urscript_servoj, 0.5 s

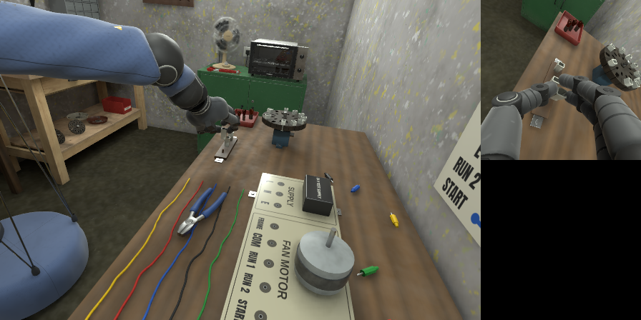R joints 26 60 -34 87 -43 9 104, 845 -456 101, 54 58 -61, 84 -33 43, 5, tips 0 -17 176, 15 5 176, -15 17 178. Torso joints 862. Base. Camera 597 -1157 407, 36 79 -49, 93 -37 8
servoj([0.4481, 1.0478, -0.5946, 1.5139, -0.7491, 0.1515, 1.8078])
rq_move(246)
set_thumb([0.000, -0.017, 0.176])
set_index([0.015, 0.005, 0.176])
set_middle([-0.015, 0.017, 0.178])
set_torso([0.862])
set_base([0.000, 0.000, 0.0000])

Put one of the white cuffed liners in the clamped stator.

servoj([0.6437, 0.9829, -0.6337, 1.4591, -0.8854, 0.1083, 1.8511])
rq_move(255)
set_thumb([0.000, -0.011, 0.174])
set_middle([-0.015, 0.008, 0.175])
set_base([0.000, 0.000, 0.0002])
